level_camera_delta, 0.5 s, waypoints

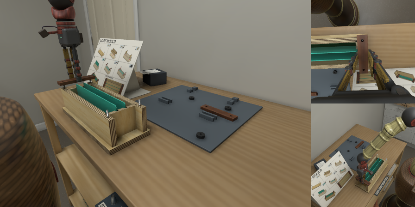R -326 181 704, 0 100 1, -68 0 73, 32. Base. Camera 325, -1 40 92, 100 1 0

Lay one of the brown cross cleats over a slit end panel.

R500507499500500500468 B500500500
